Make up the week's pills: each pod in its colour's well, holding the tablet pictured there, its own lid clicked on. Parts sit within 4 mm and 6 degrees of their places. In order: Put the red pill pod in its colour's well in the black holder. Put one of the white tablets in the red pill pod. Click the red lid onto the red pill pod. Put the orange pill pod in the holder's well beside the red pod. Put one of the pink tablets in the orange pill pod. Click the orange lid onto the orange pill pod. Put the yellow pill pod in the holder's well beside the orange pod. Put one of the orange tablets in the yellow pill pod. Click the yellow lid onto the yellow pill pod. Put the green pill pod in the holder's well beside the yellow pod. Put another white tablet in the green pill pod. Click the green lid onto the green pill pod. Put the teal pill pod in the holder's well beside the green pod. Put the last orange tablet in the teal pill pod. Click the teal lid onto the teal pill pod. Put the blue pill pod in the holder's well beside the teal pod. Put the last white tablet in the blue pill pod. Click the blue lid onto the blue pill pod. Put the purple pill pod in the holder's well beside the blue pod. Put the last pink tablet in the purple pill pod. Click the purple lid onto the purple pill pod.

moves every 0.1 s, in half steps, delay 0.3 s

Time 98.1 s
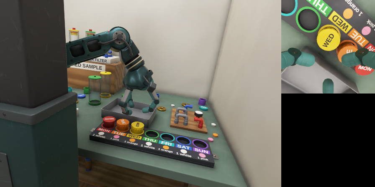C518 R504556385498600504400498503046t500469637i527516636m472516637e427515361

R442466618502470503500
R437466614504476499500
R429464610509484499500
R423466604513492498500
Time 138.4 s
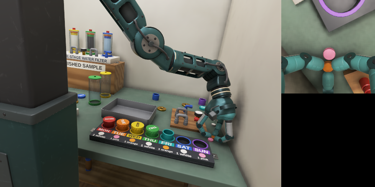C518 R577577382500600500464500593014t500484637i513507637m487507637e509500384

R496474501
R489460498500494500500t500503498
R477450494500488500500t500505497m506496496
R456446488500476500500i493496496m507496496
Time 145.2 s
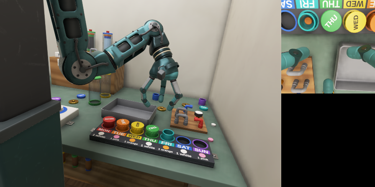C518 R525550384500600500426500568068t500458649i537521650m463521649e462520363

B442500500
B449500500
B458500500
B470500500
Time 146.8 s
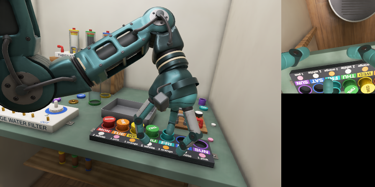C518 R525549331500600500441500581068t500458649i537521650m463521649e459520323

B527498425
B525498428
B523498434
B521499442
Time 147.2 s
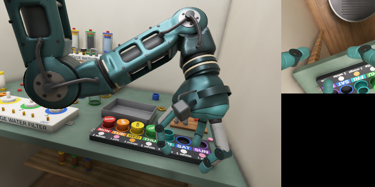C518 R536549321500600500461500592068t500458649i537521650m463521649e470520328

B518499452
B514499461
B510499472
B505500485
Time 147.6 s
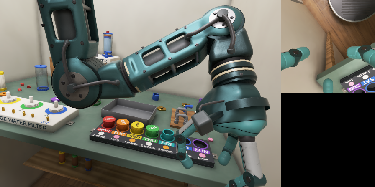C518 R543550311500600500480500598068t500458649i537521650m463521649e480520331

R498498501 B502500498
B503500510
B508500523
R502500503500498500500 B513500536
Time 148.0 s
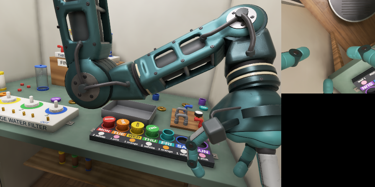C518 R546550306500600500489500599068t500458649i537521650m463521649e484520331

B517500547
R503502505 B520501557
B523501565
R498500501 B525501571
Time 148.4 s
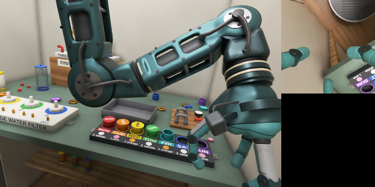C518 R548549313500600501483499598068t500458649i537521650m463521649e486520335

B526502576
B527502580
B528502579
B527502577
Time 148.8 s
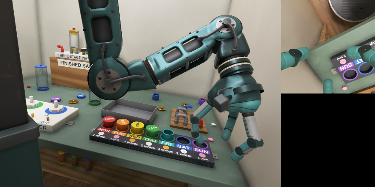C518 R556549337500600501465499594068t500458649i537521650m463521649e490520346

B525502573
B524502567
B521501557
B517501547
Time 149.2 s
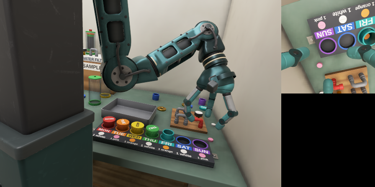C518 R558550367500600500444500583068t500458649i537521650m463521649e492520361

B513501537
B509501526
B505501512
R501500494
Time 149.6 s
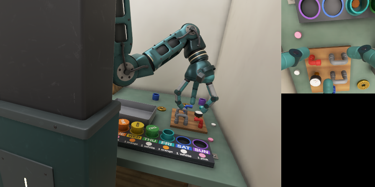C518 R555549391500600500430500571068t500458649i537521650m463521649e491520373

hold
hold
hold
hold
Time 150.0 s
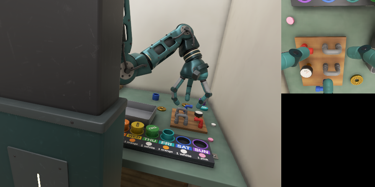C518 R553549397500600500427500568068t500458649i537521650m463521649e490520376

R499500503 B500500500
R505500511501496502500
R514500524501494502500
R523500545504488502500
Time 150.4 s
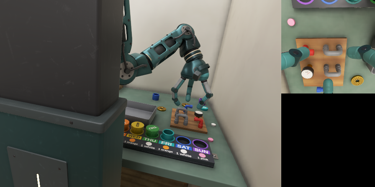C518 R553550397500600500427500568068t500458649i537521650m463521649e490520376

R532500563508484504500
R541500583509482506500
R549500599510480508500
R553500604512480507500
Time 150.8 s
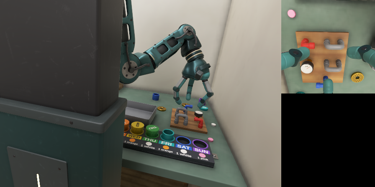C518 R556550402498600502423498564068t500458649i537521650m463521649e494519379

R554502606512482507500
R551510605513484506500
R550520604513486506500
R548534593511488505500
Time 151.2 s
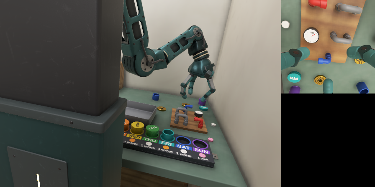C518 R566550422492599508415489552068t500458649i537521650m463521649e506514389

R542546580509492503500
R529552558508494502500
R517548537
R508540516504500499500
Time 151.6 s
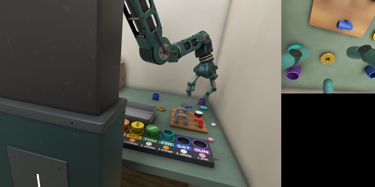C518 R576554445485598514411481541068t500458649i537521650m463521649e519504402

R502528503
R499516498
hold
hold
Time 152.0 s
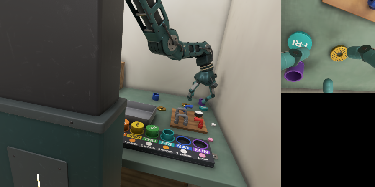C518 R580564454483597518410478538068t500458649i537521650m463521649e524498408

hold
R503506501
R503512501
R502514499
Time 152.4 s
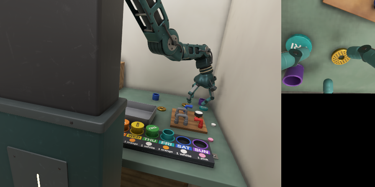C518 R580566454484597518410478538068t500458649i537521650m463521649e524498407

R500512500
R500510500
R498508501t500499501
R489506498
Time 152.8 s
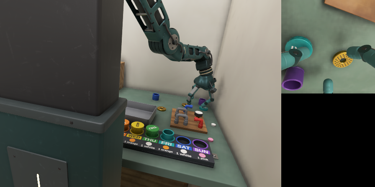C518 R581569454484597518410478538068t500458649i537521650m463521649e525498408

R479506494
R473508492t500498501
R467508491
R465508490t500498501
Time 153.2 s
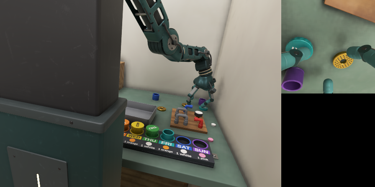C518 R580569454485597518410479538068t500459649i537521650m463521649e524498408

R465508490
R467508491t500498501
R473506492
R482500495
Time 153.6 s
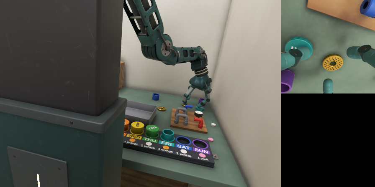C518 R575569452485597518410479538068t500458649i537521650m463521649e519503404

R492492498t500499501
R500484500498500501500
R511478498493502497500t500504497i497498496m503498496
R532484493482506488500t500506493i495497493m505497493
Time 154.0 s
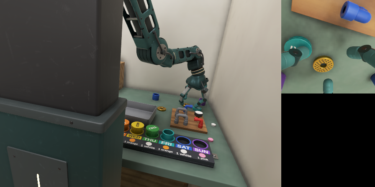C518 R570568450485597518410479538069t500456650i537521650m463521649e515506402

R551498490475512481500
R549518491478512481500t500504493i496498493m504498493
R536534493484508487500t500504495i497498494m503498494
R518534495490504492500
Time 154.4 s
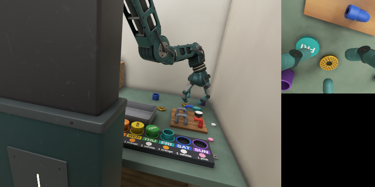C518 R575565449491599510410487542060t500461646i533519645m467519645e516505404

R506524498t500502497
R500512500t500501500i498499499m502499499
R497504499t500502502i495497498m505497498
Rt500500499i501500500m500500501
